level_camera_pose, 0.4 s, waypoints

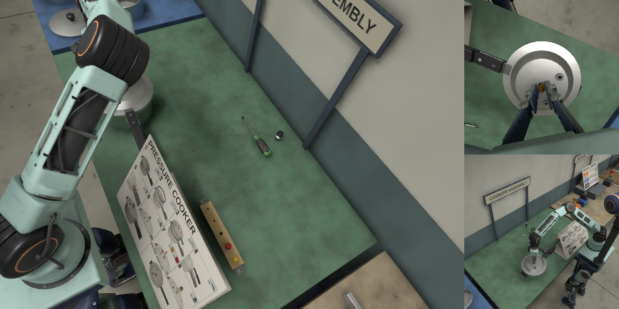R -306 734 685, 0 100 -1, -91 0 42, 18. Base. Camera 1767, 9 86 50, 99 -10 0
R424683421500600499409500542018 B500500500

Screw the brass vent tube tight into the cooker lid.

R424684421499600499416500555000
